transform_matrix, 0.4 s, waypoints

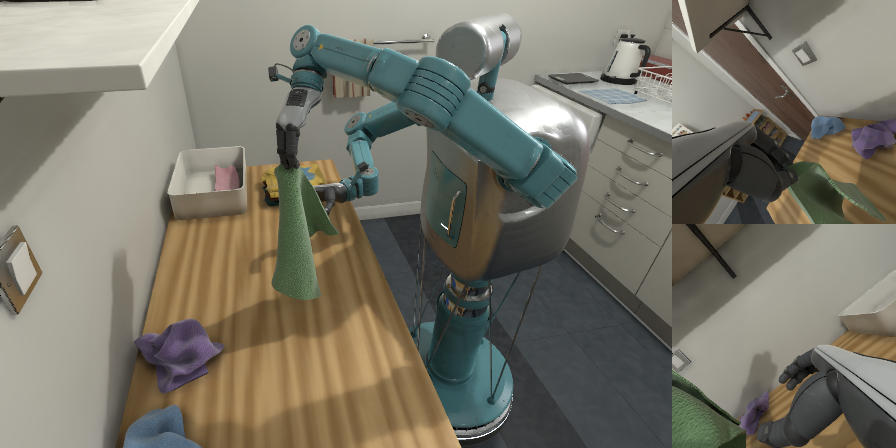R 484 -66 181, 52 84 -14, 85 -53 0, 58, tips 15 11 125, 21 83 125, 4 83 125. L 540 101 413, 4 8 -100, -42 -90 -8, 0, tips 19 -45 121, 21 -58 125, 5 -52 123. Base. Camera 625 849 772, -19 -81 -56, -97 22 0
right matrix: 0.076 0.850 0.521 0.484 0.121 -0.527 0.841 -0.066 0.990 -0.001 -0.143 0.181; gripper: 0.058; thumb: 0.015 0.011 0.125; index: 0.021 0.083 0.125; middle: 0.004 0.083 0.125
left matrix: 0.905 -0.425 0.037 0.540 -0.426 -0.901 0.076 0.101 0.000 -0.085 -0.996 0.413; gripper: 0.000; thumb: 0.019 -0.045 0.121; index: 0.021 -0.058 0.125; middle: 0.005 -0.052 0.123
base: 0.000 0.000 0.000

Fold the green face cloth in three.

right matrix: 0.076 0.850 0.521 0.485 0.121 -0.527 0.841 -0.067 0.990 -0.001 -0.143 0.180; thumb: 0.015 0.010 0.125
left matrix: 0.905 -0.424 0.036 0.540 -0.426 -0.902 0.076 0.101 0.000 -0.085 -0.996 0.413; thumb: 0.021 -0.074 0.104; index: 0.020 -0.033 0.113; middle: 0.005 -0.044 0.118
